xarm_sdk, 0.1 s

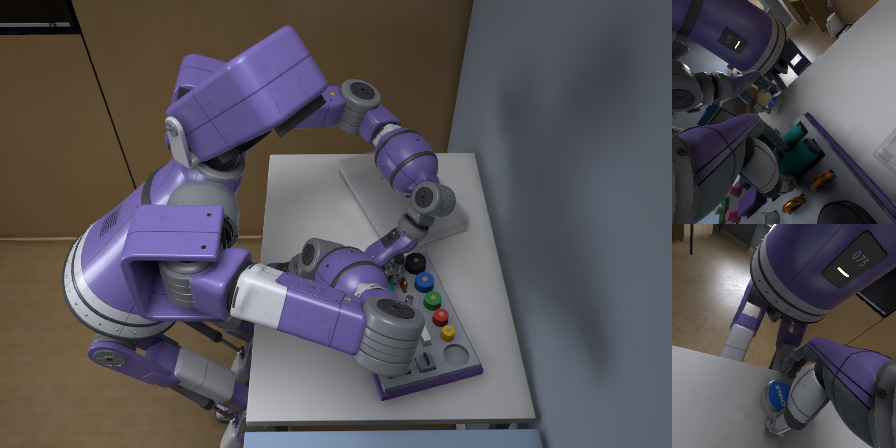R 171 -29 33, 0 0 -100, -92 39 0, 63, tips 15 8 124, 24 85 125, 6 86 126, -10 40 66. L 401 18 52, 6 -25 -97, 97 23 0, 24, tips 14 -27 124, 24 -67 125, 6 -66 125, -10 -43 56. Base. Camera 290 -776 1141, 1 66 -75, 100 -1 0
right.set_servo_cartesian([171.2, -28.6, 33.3, 179.9, -0.1, -112.7])
right.set_gripper_position(558)
right.move_thumb(14.9, 7.6, 124.5)
right.move_index(23.6, 85.3, 125.5)
right.move_middle(6.5, 85.9, 125.6)
right.move_ring(-10.2, 39.8, 65.6)
left.set_servo_cartesian([401.0, 18.4, 52.1, 179.7, 14.7, 103.5])
left.set_gripper_position(216)
left.move_thumb(14.1, -27.1, 124.3)
left.move_index(23.6, -66.6, 125.2)
left.move_middle(6.0, -66.4, 125.5)
left.move_ring(-10.0, -43.4, 55.8)
base.move(0.0, 0.0, 0.0)

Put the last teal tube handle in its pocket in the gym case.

right.set_servo_cartesian([171.2, -28.6, 28.2, 179.9, -0.2, -112.7])
right.set_gripper_position(550)
right.move_thumb(15.0, 9.1, 124.5)
right.move_index(23.5, 83.8, 125.5)
right.move_middle(6.5, 84.0, 125.6)
right.move_ring(-10.2, 39.8, 65.3)
left.set_servo_cartesian([401.1, 18.9, 51.4, 179.7, 14.7, 103.5])
left.set_gripper_position(83)
left.move_thumb(14.1, -39.0, 121.4)
left.move_index(22.5, -61.2, 123.7)
left.move_middle(5.7, -59.3, 123.1)
left.move_ring(-10.0, -43.0, 55.8)
base.move(-0.1, 0.2, 0.0)
